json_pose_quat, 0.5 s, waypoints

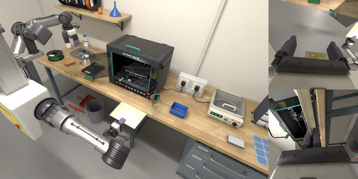R 358 -429 29, 100 -1 1, 1 0 -100, 5. L 487 124 427, 0 0 -100, 0 -100 0, 94. Base. Camera -180 -806 897, 66 37 -65, 52 -85 5
{"right": {"position": [0.358, -0.429, 0.029], "rotation": [0.501, -0.495, 0.500, -0.503], "gripper": 0.005}, "left": {"position": [0.487, 0.124, 0.427], "rotation": [0.000, -1.000, 0.000, 0.000], "gripper": 0.094}, "base": [0.000, 0.000, 0.000]}

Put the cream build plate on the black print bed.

{"right": {"position": [0.359, -0.431, 0.032], "rotation": [0.503, -0.494, 0.498, -0.506], "gripper": 0.000}, "left": {"position": [0.487, 0.122, 0.427]}, "base": [0.000, 0.013, -0.002]}
